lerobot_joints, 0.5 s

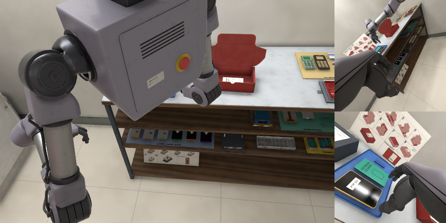R joints -9 4 97 -26 -65 57, 403 -373 105, 0 0 -100, 65 -76 0, 77, tips 15 1 124, 25 93 125, 5 93 125, -11 40 66, -27 38 59. L joints -22 20 129 59 -89 -66, 267 200 173, 1 -11 -99, -11 99 -11, 50, tips 15 -15 124, 23 -79 125, 5 -79 125, -11 -40 66, -27 -38 59. Torso joints 673. Base. Camera -496 321 987, 56 -42 -71, -67 -74 -9
{"right_j1.pos": -9.3, "right_j2.pos": 4.3, "right_j3.pos": 96.7, "right_j4.pos": -26.4, "right_j5.pos": -65.2, "right_j6.pos": 57.5, "right_grip.pos": 81, "right_thumb_x.pos": 14.6, "right_thumb_y.pos": 0.5, "right_thumb_z.pos": 124.4, "right_index_x.pos": 24.7, "right_index_y.pos": 92.9, "right_index_z.pos": 125.4, "right_middle_x.pos": 5.0, "right_middle_y.pos": 92.9, "right_middle_z.pos": 125.3, "right_ring_x.pos": -11.3, "right_ring_y.pos": 40.3, "right_ring_z.pos": 65.9, "right_little_x.pos": -27.0, "right_little_y.pos": 37.5, "right_little_z.pos": 59.2, "left_j1.pos": -21.7, "left_j2.pos": 19.6, "left_j3.pos": 128.7, "left_j4.pos": 59.2, "left_j5.pos": -88.8, "left_j6.pos": -66.1, "left_grip.pos": 52, "left_thumb_x.pos": 15.0, "left_thumb_y.pos": -14.5, "left_thumb_z.pos": 124.3, "left_index_x.pos": 23.4, "left_index_y.pos": -79.4, "left_index_z.pos": 125.4, "left_middle_x.pos": 5.0, "left_middle_y.pos": -79.3, "left_middle_z.pos": 125.3, "left_ring_x.pos": -11.3, "left_ring_y.pos": -39.7, "left_ring_z.pos": 66.3, "left_little_x.pos": -27.0, "left_little_y.pos": -37.6, "left_little_z.pos": 59.4, "t1.pos": 672.9, "forward.pos": 0.0, "left.pos": 0.0, "turn_left.pos": 0.0}

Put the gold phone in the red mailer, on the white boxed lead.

{"right_j1.pos": -5.5, "right_j2.pos": 0.4, "right_j3.pos": 87.4, "right_j4.pos": -30.9, "right_j5.pos": -59.4, "right_j6.pos": 59.3, "right_grip.pos": 80, "right_thumb_x.pos": 14.7, "right_thumb_y.pos": 0.5, "right_thumb_z.pos": 124.4, "right_index_x.pos": 24.9, "right_index_y.pos": 92.2, "right_index_z.pos": 125.4, "right_middle_x.pos": 5.0, "right_middle_y.pos": 92.3, "right_middle_z.pos": 125.3, "right_ring_x.pos": -11.4, "right_ring_y.pos": 40.3, "right_ring_z.pos": 66.0, "right_little_x.pos": -27.3, "right_little_y.pos": 37.6, "right_little_z.pos": 58.3, "left_j1.pos": -21.7, "left_j2.pos": 19.7, "left_j3.pos": 128.6, "left_j4.pos": 59.3, "left_j5.pos": -88.7, "left_j6.pos": -66.1, "left_grip.pos": 52, "left_thumb_x.pos": 15.1, "left_thumb_y.pos": -14.3, "left_thumb_z.pos": 124.3, "left_index_x.pos": 23.6, "left_index_y.pos": -79.6, "left_index_z.pos": 125.4, "left_middle_x.pos": 5.0, "left_middle_y.pos": -79.3, "left_middle_z.pos": 125.3, "left_ring_x.pos": -11.5, "left_ring_y.pos": -40.5, "left_ring_z.pos": 66.4, "left_little_x.pos": -27.0, "left_little_y.pos": -37.6, "left_little_z.pos": 59.4, "t1.pos": 672.9, "forward.pos": 0.0, "left.pos": 0.0, "turn_left.pos": 0.0}
